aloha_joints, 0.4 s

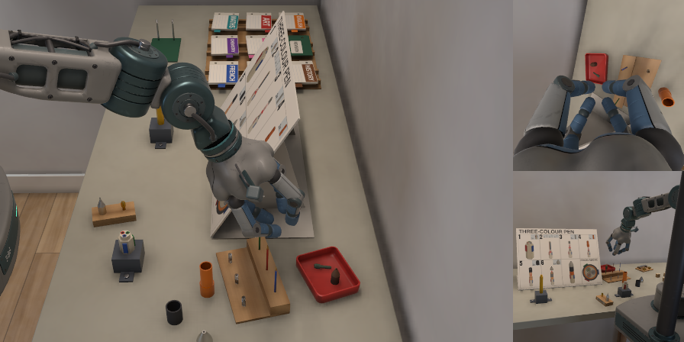R joints 87 -98 26 91 9 33 -141, 611 -112 153, 50 -4 -87, -70 58 -43, 25, tips 0 -22 157, 22 0 157, 0 22 157, -22 0 157. Torso joints 547. Camera 433 -806 798, 16 77 -61, 98 -20 1
[1.519, -1.703, 0.455, 1.594, 0.160, 0.580, -2.453, 0.15, 0.000, -0.022, 0.157, 0.022, 0.000, 0.157, 0.000, 0.022, 0.157, -0.022, 0.000, 0.157, 0.547]

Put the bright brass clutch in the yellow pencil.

[1.671, -1.927, 0.232, 1.900, 0.143, 0.502, -2.338, 0.15, 0.000, -0.022, 0.157, 0.022, 0.000, 0.157, 0.000, 0.022, 0.157, -0.022, 0.000, 0.157, 0.547]
